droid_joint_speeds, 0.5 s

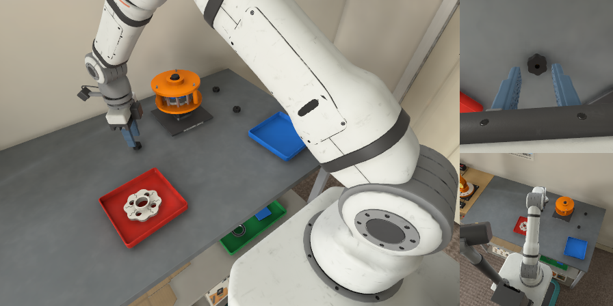R joints -17 49 87 0 45 -37, 646 175 44, 0 0 -100, 81 -59 0, 36. Torso joints 481. Base. Camera 44 282 541, 55 -43 -72, -61 -80 0

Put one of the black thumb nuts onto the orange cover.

[0.00, 0.08, 0.00, 0.00, -0.09, 0.01, 0.67, 0.000, 0.000, 0.000, 0.000]
